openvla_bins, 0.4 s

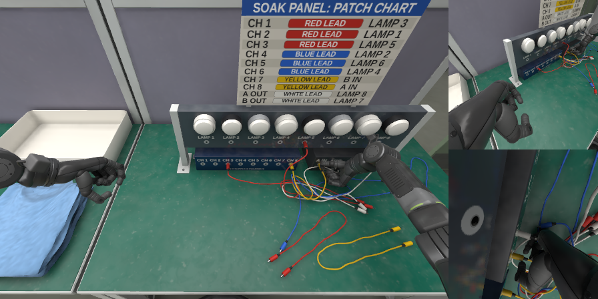R 371 80 808, -78 1 62, 46 67 58, 8, tips 17 31 106, 18 64 107, 6 44 71, -10 41 63, -21 40 56. L -274 106 527, 46 74 49, -32 65 -69, 13, tips 17 -27 106, 18 -66 108, 6 -43 75, -10 -40 66, -22 -39 60. Base. Head 0 47. Camera 1486, 0 -68 -73

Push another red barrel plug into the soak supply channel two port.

120 156 71 137 128 112 35 128 127 128 128 127 129 128 127 130 128 128 130 127 128 130 128 128 128 128 128 128 34 128 128 128 128 128 128 128 128 128 128 128 128 128 128 128 128 128 128 128 128
